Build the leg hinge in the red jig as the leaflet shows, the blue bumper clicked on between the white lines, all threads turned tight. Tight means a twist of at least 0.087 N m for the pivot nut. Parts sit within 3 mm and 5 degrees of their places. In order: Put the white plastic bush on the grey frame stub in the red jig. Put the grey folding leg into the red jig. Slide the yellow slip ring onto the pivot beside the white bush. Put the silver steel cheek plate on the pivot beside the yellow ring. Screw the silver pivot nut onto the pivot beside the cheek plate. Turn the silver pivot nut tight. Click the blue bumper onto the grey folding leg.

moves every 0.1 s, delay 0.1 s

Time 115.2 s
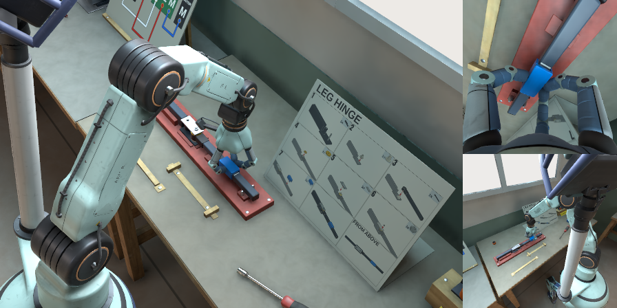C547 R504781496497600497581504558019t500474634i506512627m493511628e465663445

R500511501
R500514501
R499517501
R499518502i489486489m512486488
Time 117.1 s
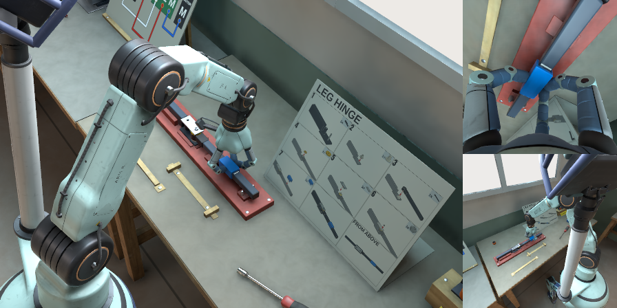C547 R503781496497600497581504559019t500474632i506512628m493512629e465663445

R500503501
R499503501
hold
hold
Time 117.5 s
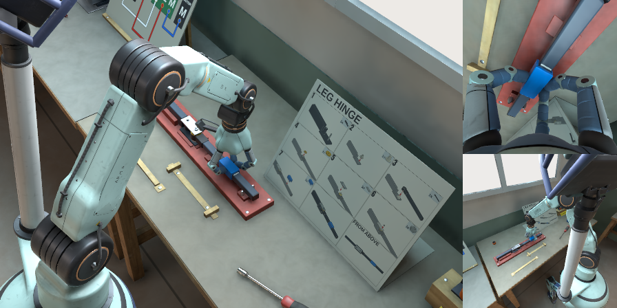C547 R503782496497600497581504558019t500474632i506512628m493512628e465663446

R500500501t500517491i491488489m511488487
Rt500506498i496496497m504495497
Rt500499501i501500500m499500500
Rt500498504i503502500m497502500
Rt500496507i505503500m495503500
Rt500490511i517507505m483507504
Rt500487510i518505506m482505506
Rt500492503i516503505m484503505
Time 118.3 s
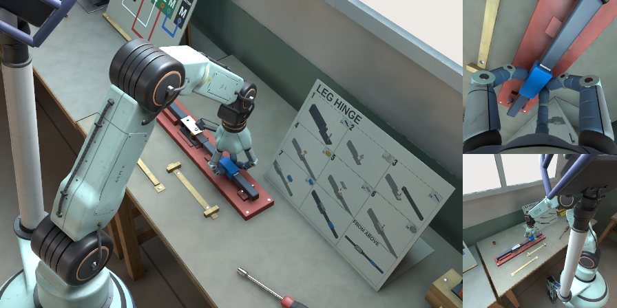C547 R503782497497600497581504558030t500468639i512515629m488515629e465663446

Rt500498498i510500503m491500503
Rt500505492m495500501
R500498500t500506492
R500490500500501500500
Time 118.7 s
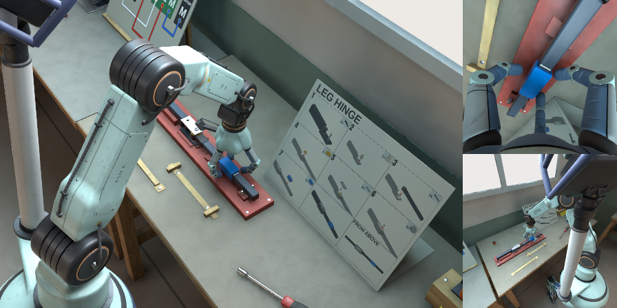C547 R503782496497600497581504558053t500462641i528517635m472517635e465663446

R500482500i501500500m499500500
R500478499502500498500
R500476499504500496500
R499476498508501495500
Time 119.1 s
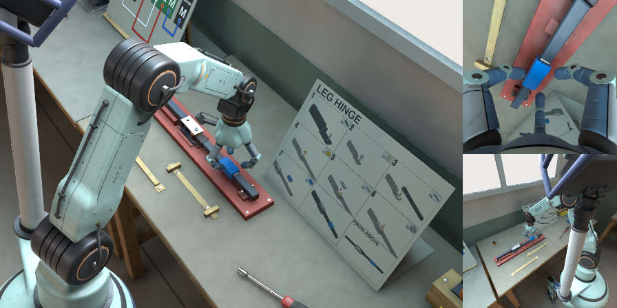C547 R503776496498600498582503558051t500466635i529517635m471517635e462660443

R498477498512503494500
R497477496513504492500
R495478494514504492500
R492478491514504492500
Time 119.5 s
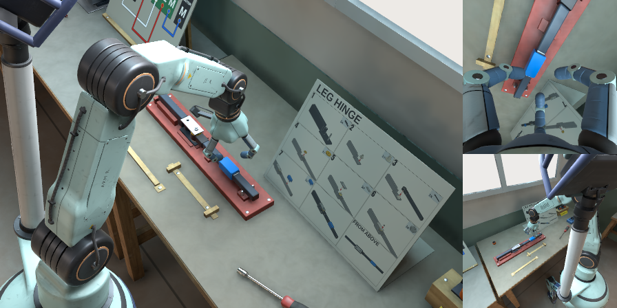C547 R503764496510598516583483553052t500466635i529517635m471517635e451651428

R490477489514504492500
R489478488514504492500
R490479488513503491500
R490480488512502490500
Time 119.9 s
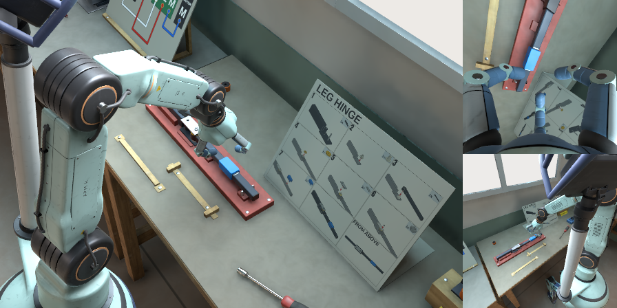C547 R499754491523591535583462542052t500466635i529517635m471517635e438646412

R490481489512501491500
R492485492509501493500
R495490494506501495500
R498495498503500497500
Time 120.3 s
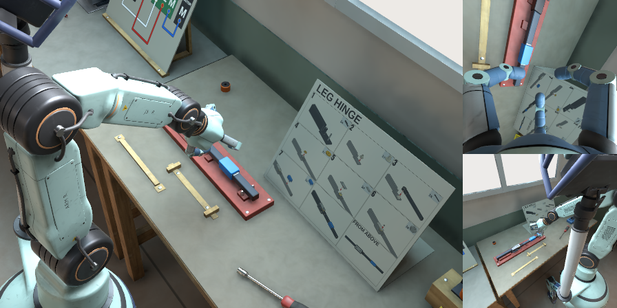C547 R495746487535580548577446533052t500466635i529517635m471517635e429645401

R499498499
R500500500
hold
hold
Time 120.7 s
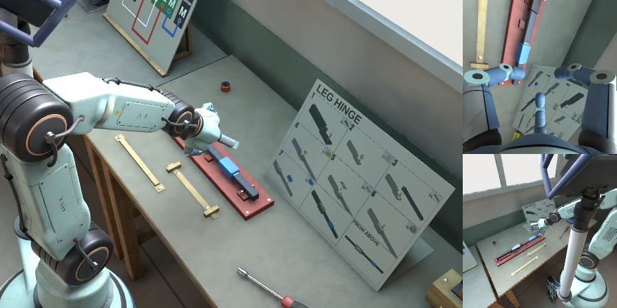C547 R495745487537579550576444532052t500466635i529517635m471517635e428645400

hold
hold
hold
hold
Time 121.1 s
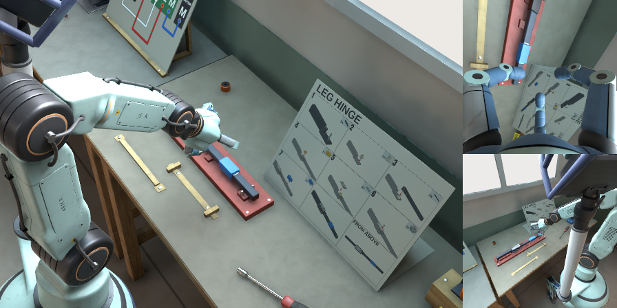C547 R495745487537579549576444532052t500466635i529517635m471517635e428645400

hold
hold
hold
hold
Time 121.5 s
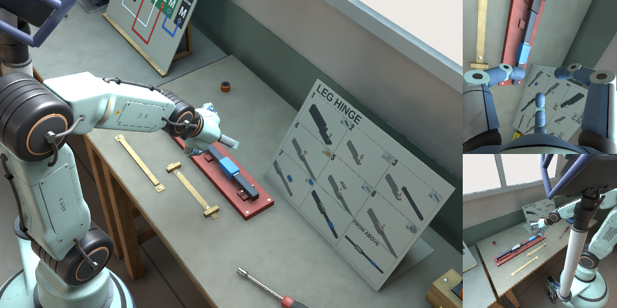C547 R495745487537579549577444532052t500466635i529517635m471517635e428645400

done
